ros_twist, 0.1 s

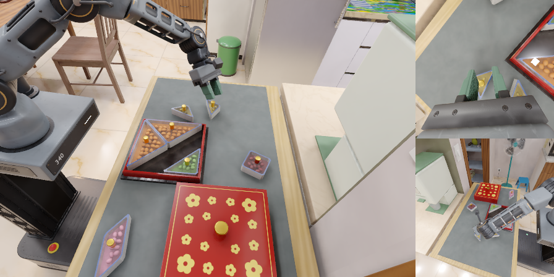R 601 263 114, 48 -37 -79, -60 -80 1, 30. Camera 647 -380 599, -6 66 -75, 99 14 5

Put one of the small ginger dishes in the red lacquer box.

twist: {linear: {x: 0.007, y: 0.045, z: -0.021}, angular: {x: 0.01, y: 0.02, z: 0.06}}
gripper: {position: 0.030}
